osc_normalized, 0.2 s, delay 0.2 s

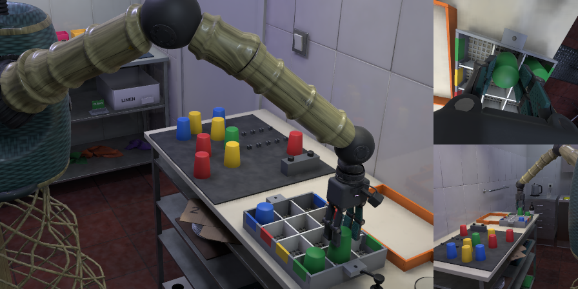R 797 -603 113, 0 0 -100, -98 -21 0, 45. Base. Camera 227 -1512 841, 25 87 -44, 96 -27 1

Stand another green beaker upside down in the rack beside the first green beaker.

[0.000, 0.000, -0.059, 0.000, 0.000, 0.000, 0.23, 0.000, 0.000, 0.000]
